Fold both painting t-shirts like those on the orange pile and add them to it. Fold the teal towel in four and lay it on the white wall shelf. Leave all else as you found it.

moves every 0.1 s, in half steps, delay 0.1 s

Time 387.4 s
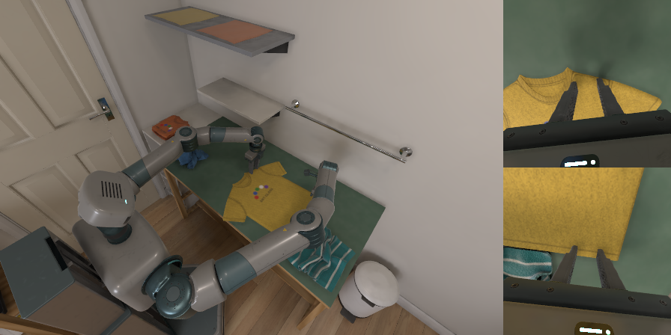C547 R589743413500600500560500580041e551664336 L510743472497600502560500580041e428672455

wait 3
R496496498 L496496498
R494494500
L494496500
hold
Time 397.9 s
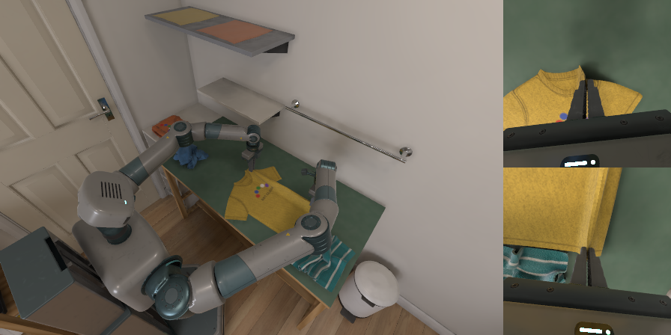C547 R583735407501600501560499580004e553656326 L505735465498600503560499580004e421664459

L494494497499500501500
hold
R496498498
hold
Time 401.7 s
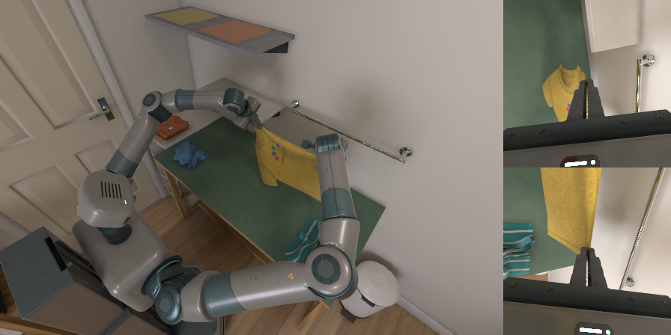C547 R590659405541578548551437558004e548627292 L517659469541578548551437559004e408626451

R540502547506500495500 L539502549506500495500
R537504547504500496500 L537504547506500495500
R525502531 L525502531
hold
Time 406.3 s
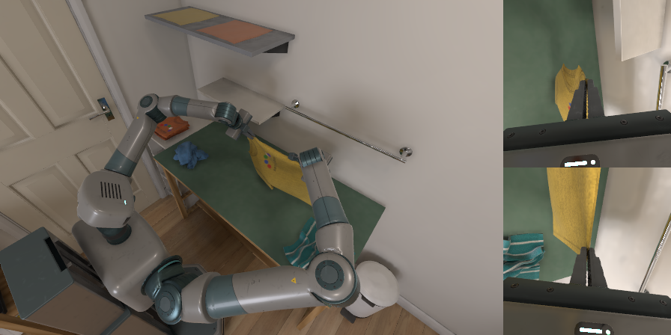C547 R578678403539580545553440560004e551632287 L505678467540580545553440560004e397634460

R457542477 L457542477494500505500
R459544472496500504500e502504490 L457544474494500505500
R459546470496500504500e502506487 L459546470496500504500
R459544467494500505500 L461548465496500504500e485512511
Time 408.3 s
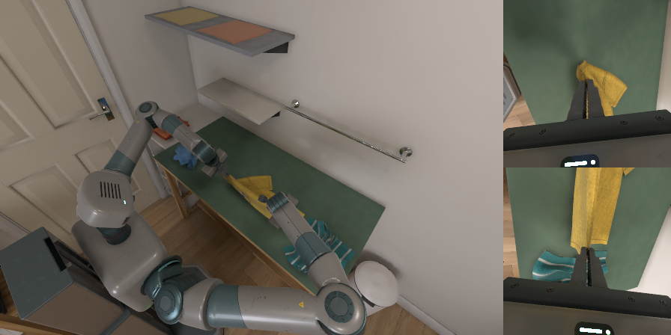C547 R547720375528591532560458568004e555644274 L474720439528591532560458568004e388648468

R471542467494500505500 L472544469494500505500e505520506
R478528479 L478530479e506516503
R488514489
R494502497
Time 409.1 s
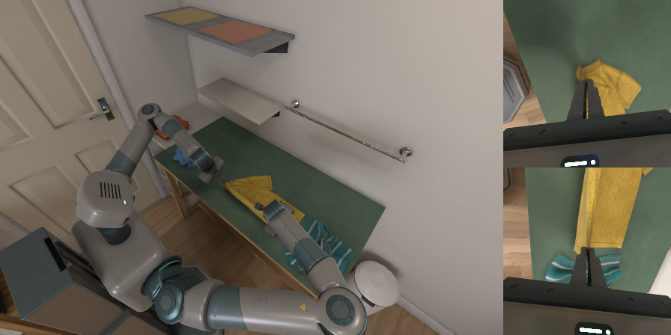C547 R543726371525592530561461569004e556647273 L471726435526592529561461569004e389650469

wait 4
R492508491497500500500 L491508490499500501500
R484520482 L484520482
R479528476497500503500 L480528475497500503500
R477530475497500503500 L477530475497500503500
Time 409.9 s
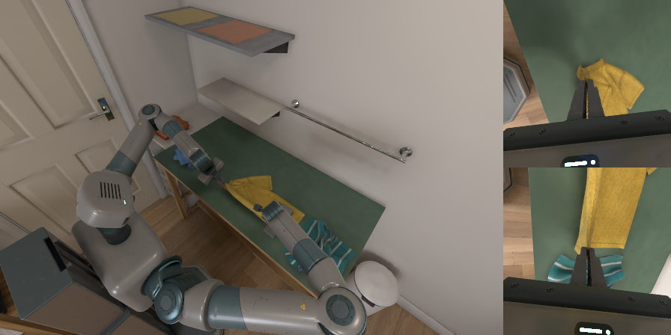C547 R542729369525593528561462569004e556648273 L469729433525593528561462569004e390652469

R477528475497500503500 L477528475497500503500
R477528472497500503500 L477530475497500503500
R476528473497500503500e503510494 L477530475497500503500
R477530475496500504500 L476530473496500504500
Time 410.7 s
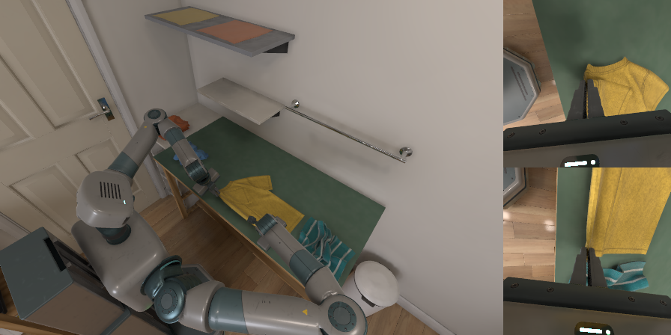C547 R534740359521595524563468571004e558656270 L462740423521595524562468571004e393659470

R481522479 L481524479497500503500
hold
L494502497
R497500500
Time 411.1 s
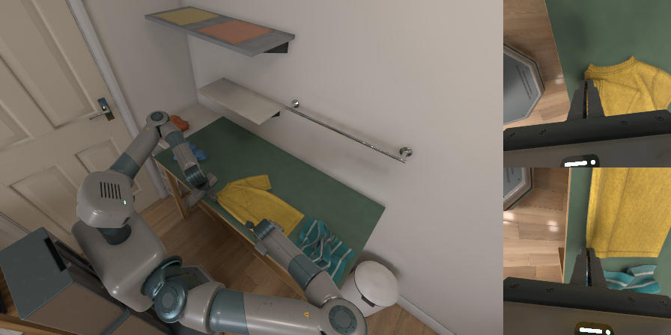C547 R532743357520595523563469571004e558657269 L459743421520595523563469572004e394661470

hold
hold
hold
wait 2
R497496500500500500510 L499498499500500500510
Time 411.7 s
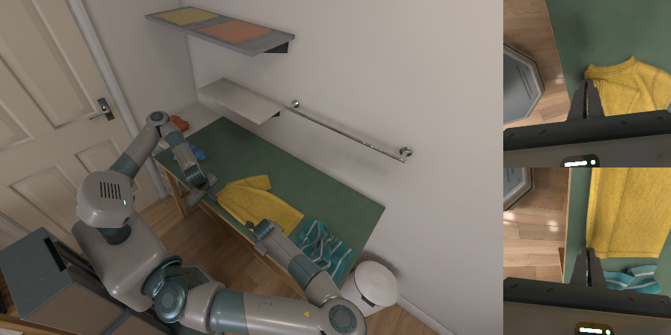C547 R532744357520595523563469571004e558658270 L459743421520595523563469572004e394661470

R496496498500500500524 L497498497500500500524
hold
R496494496 L494494497
R493480493 L492482494
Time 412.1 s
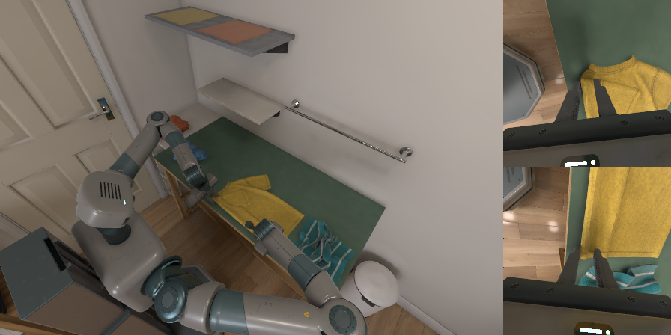C547 R532743357520595523563469571028e558657269 L459743420520595523563469572028e394661470

R491464490500500500504 L489466491500500500504e496472496
R488452489 L488454489e493462493
R489448491500500500503 L491448490500500500503e492460494
R504438504494500503500 L504438504494500505500e483460493
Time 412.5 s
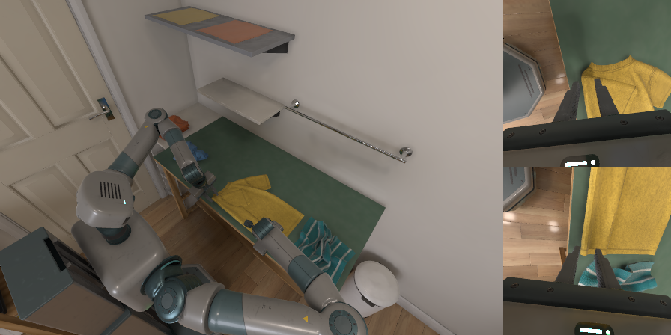C547 R530737355520595523563469571035e557655267 L458737419520595523563469572035e393655469

R517426519488500508503 L517426519488500511503e475458496
R528414534482500513500 L529416533484500512500
R529416535484500515500 L529416533482500513500
R520438525488498511500 L520440522
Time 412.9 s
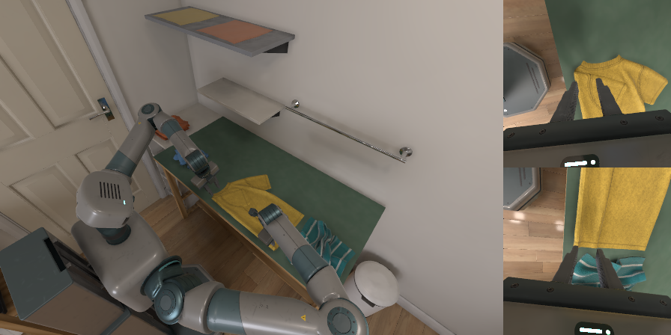C547 R535723359514598515565479573038e555647270 L462724423514598515564480574038e389648468

L509468510494500505500
R501490501499500501500
hold
R497498500
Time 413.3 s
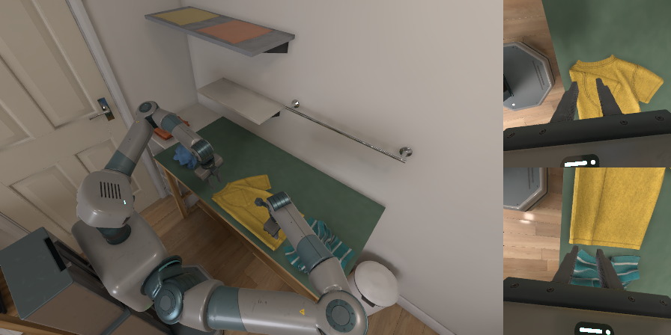C547 R536720361511599513565483574038e555645272 L463720425511599513565483574038e389647468

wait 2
L497500500
hold
L499500501
hold
L497500500
hold
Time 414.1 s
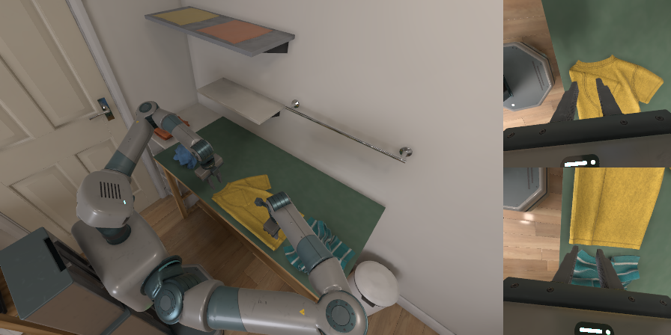C547 R536720361511599513565483574038e555645272 L463720425511599513565483574038e389647468

hold
R512504516499500501500e500494521 L525504515499500501500
R525510531496500504500 L554512532497500503500
R537516544494500505500 L576518545494500505500
R541518549494500505497 L582518550494500505497
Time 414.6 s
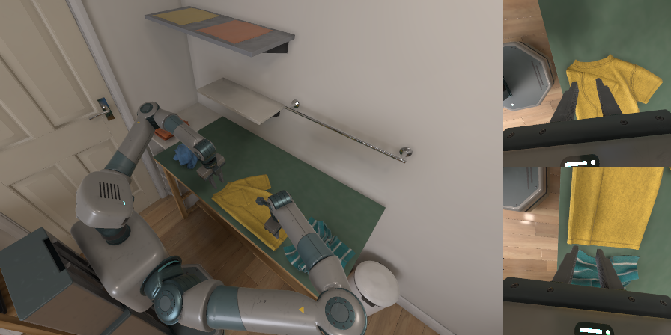C547 R539721364510599512565485574038e556645276 L469721428510599512565485574038e393650467

R539518549496500504500 L583516547494500505500e554522489
R537516547496500504500 L581516545494500503500e557522486
R537516547496500504500 L580516547494500503500
R539516549494500505500 L581516548494500503500
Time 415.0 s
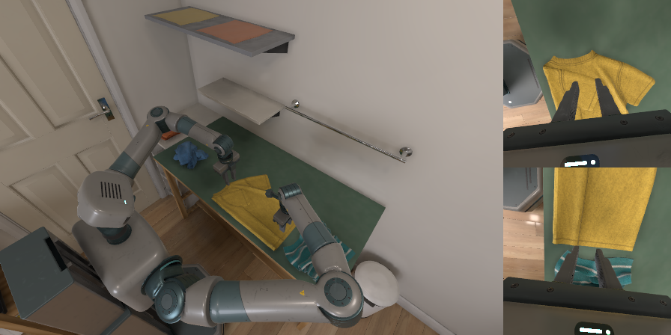C547 R546724372506599508566490575035e557646285 L483725436506600507566491575035e403654465

R539516549494500503500 L581516548496500504500
R539516549494500503500e501506564 L581518548496500504497
R539516549496500504497e500508565 L580516547497500503500
R540516547496500504500e500512565 L580516547497500503500
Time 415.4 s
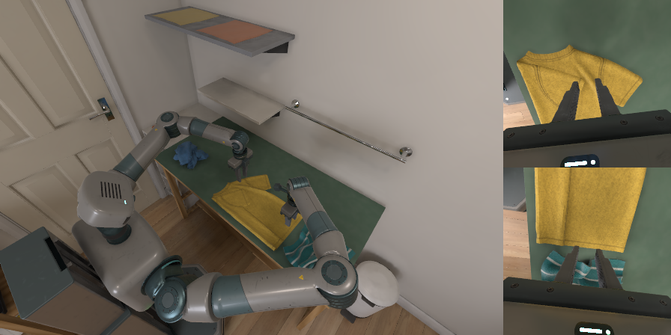C547 R553728381503600504566495575035e557647296 L498728445502600503566496575032e415658461

R539516546494500505500e498514566 L581516548497500503500
R539516546496500504500 L580518547496500504500
R532524541497500503500 L567524539
R528532534 L557532530
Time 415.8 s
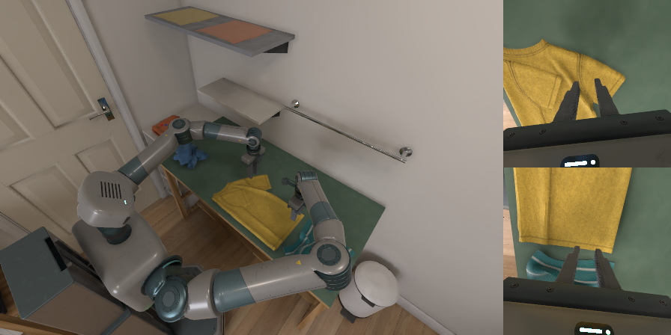C547 R560731389500600500566500575032e557649306 L512731453499600500566501575032e428663453

R523538528 L546538524
R521538527 L543540521
R521540527 L541540522
R521540524 L540540520
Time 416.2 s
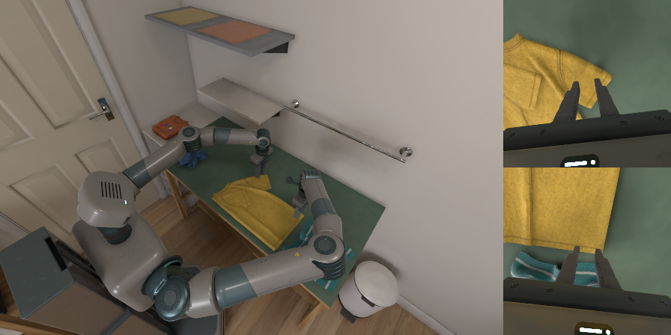C547 R565738394499600500566500575032e557654312 L521738457499600499566501575032e437669447

R515536516 L528536516
R505530509 L514532506
R500526503 L501526501
R497522500 L496524498
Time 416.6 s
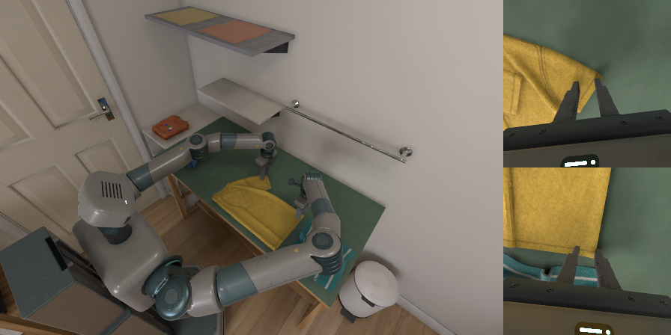C547 R568744397499600500566500575032e557658314 L526745459499600500566501575032e442674443

R497516500 L496516498
hold
hold
hold
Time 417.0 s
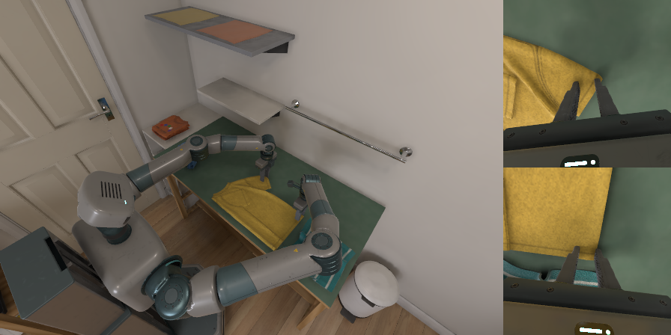C547 R568747397500600500566500575032e557659315 L526747459500600500566500575032e442675443

R497498497500500500496 L496502498500500500495
R496498496500500500490 L496502498500500500490
R495498494 L494502497
R493498495500500500497 L494502497500500500497
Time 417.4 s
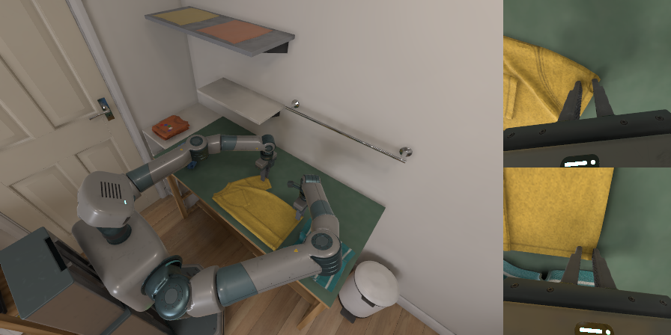C547 R567747397500600500566500575022e557659314 L526747459500600500566500575022e442675443

R493498495
R493498495500500500497 L493502498500500500496
L492502497
R493498495500500500496 L492502497499500501496
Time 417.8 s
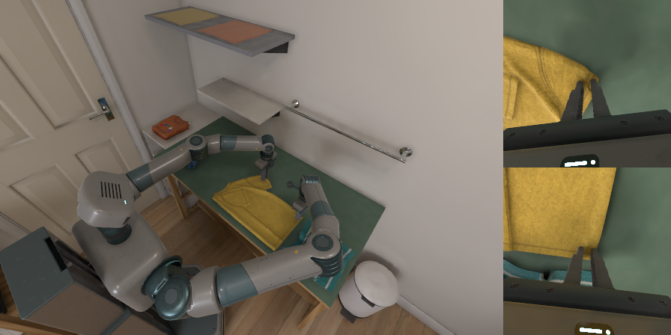C547 R567747396500600500566500575016e558659313 L525747459500600500566500575016e441674444

R493498495 L493502495
R493498495500500500494 L493502495500500500494
R493498495500500500494 L493502495500500500494
R494498497499500499495 L493502495500500500495
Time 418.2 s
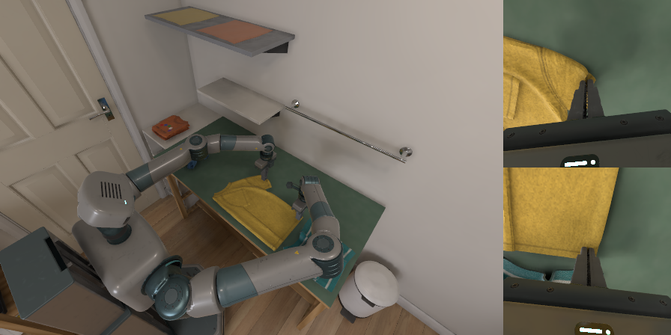C547 R566747395500600500566500575003e558658312 L525747459500600500566500575003e440674444

L494502497
R497498497
R497498497500500500500
hold
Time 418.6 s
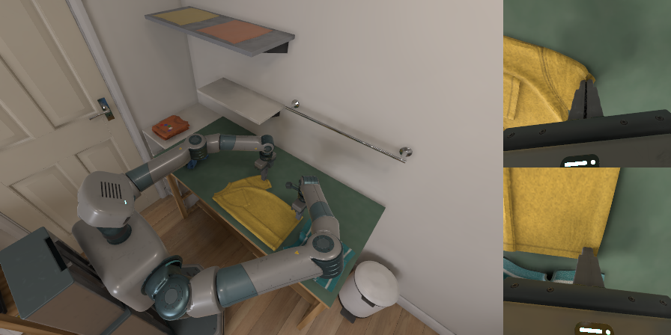C547 R566747395500600500566500575000e558658312 L525747459500600500566500575002e440674444

R497498500
hold
hold
R494482497e497490503
R490468495500500500522e496480498
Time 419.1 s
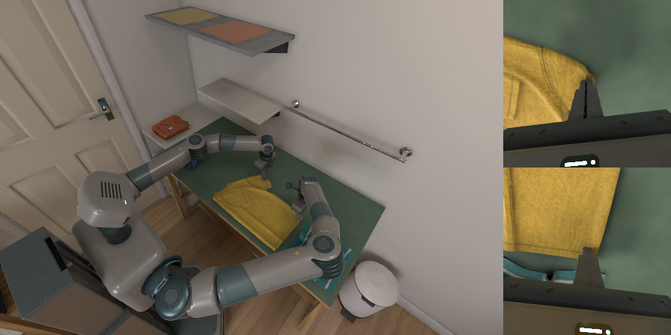C547 R566747395500600500566500575000e558658312 L525747459500600500566500575002e440674444

R489466494
R489478494500500500540
R489490494500500500523
R490494495
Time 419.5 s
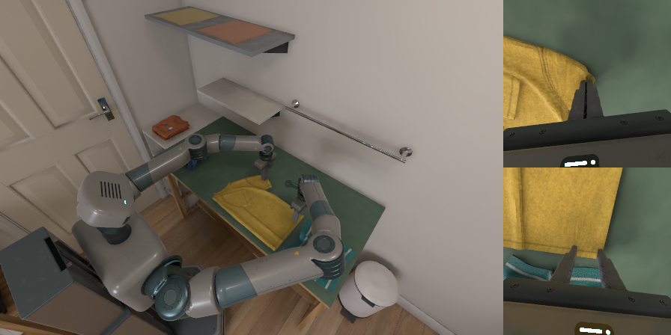C547 R564743394500600500566500575045e557655311 L525747459500600500566500575002e440674444

R492500497
R496508498
R497516500
R497518500
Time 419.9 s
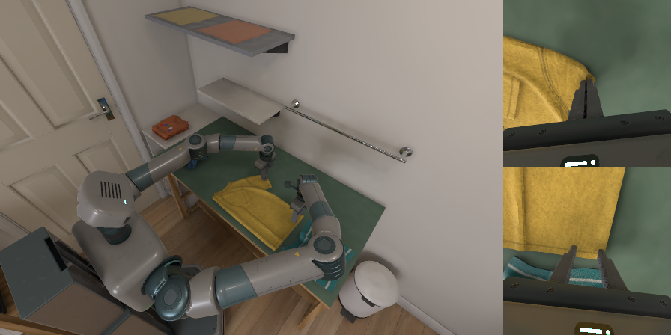C547 R563744393500600500566500575045e558655310 L525747459500600500566500575002e440674444

R497518500
R497516500
R497512500
hold
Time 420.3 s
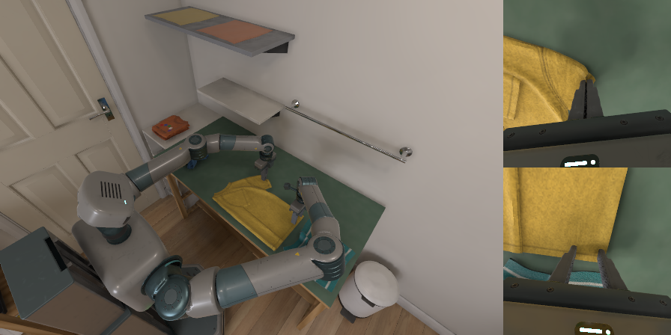C547 R563747393500600500566500575045e558657311 L525747459500600500566500575002e440674444

hold
hold
R499500499500500500495
hold
hold
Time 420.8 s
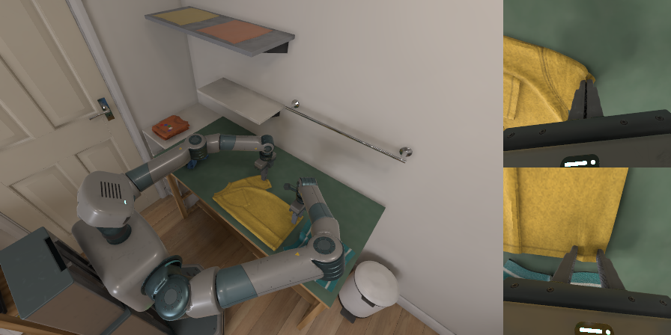C547 R563747393500600500566500575040e558657311 L525747459500600500566500575002e440674444

hold
R496498498500500500497
hold
hold
hold
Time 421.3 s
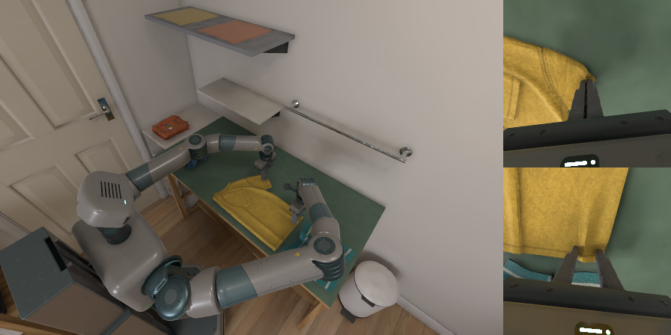C547 R563747393500600500566500575037e558657311 L525747459500600500566500575002e440674444

R499500499500500500496
hold
hold
hold
R496500498499500499497
